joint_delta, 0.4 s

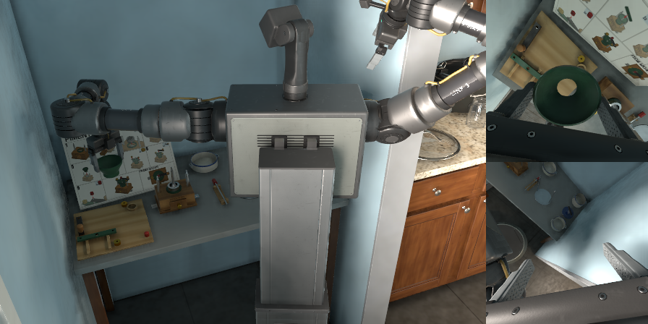R joints 32 138 50 135 -43 62 118, 217 -225 714, 52 20 -83, 85 -22 48, 110. L joints 75 91 -80 95 -84 0 -34, 328 654 253, 0 0 -100, 79 -61 0, 95. Torso joints 898. Base. Camera -1101 55 1201, 83 6 -55, 6 -100 -3

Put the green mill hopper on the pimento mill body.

R501499500501500500501500 L501496503520496498524490 B500500500
